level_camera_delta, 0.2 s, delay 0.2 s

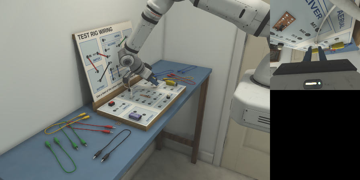R 100 464 1080, 63 70 34, -48 0 88, 22. Base. Camera 1346, 0 43 90, 100 0 0

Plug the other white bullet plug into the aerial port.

R502520504500500500500 B500500500
